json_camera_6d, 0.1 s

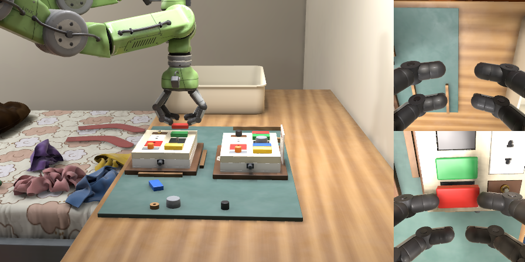R -41 -18 1381, 1 97 26, -100 -1 9, 35, tips 18 -26 131, 18 25 132, -18 13 127, -18 -13 127. L -63 -256 1566, 2 96 27, 10 -27 96, 26, tips 18 21 131, 18 -21 131, -18 -20 130, -18 21 131. Base. Camera 430, -2 -96 -27
{"right": {"position": [-0.041, -0.018, 1.381], "rotation": [-0.092, 0.261, -0.961, -0.996, -0.015, 0.092], "gripper": 0.035, "thumb": [0.018, -0.026, 0.131], "index": [0.018, 0.025, 0.132], "middle": [-0.018, 0.013, 0.127], "ring": [-0.018, -0.013, 0.127]}, "left": {"position": [-0.063, -0.256, 1.566], "rotation": [-0.995, -0.007, 0.104, 0.103, -0.267, 0.958], "gripper": 0.026, "thumb": [0.018, 0.021, 0.131], "index": [0.018, -0.021, 0.131], "middle": [-0.018, -0.020, 0.130], "ring": [-0.018, 0.021, 0.131]}, "base": [0.000, 0.000, 0.000]}

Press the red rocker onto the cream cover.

{"right": {"position": [-0.040, -0.016, 1.382], "rotation": [-0.088, 0.267, -0.960, -0.996, -0.012, 0.088], "gripper": 0.020, "thumb": [0.018, -0.017, 0.127], "index": [0.018, 0.010, 0.125], "middle": [-0.018, 0.010, 0.125], "ring": [-0.018, -0.009, 0.125]}, "left": {"position": [-0.063, -0.256, 1.565], "rotation": [-0.995, -0.006, 0.103, 0.101, -0.266, 0.959], "gripper": 0.027, "thumb": [0.018, 0.021, 0.131], "index": [0.018, -0.021, 0.131], "middle": [-0.018, -0.020, 0.130], "ring": [-0.018, 0.021, 0.131]}, "base": [0.000, 0.000, 0.000]}
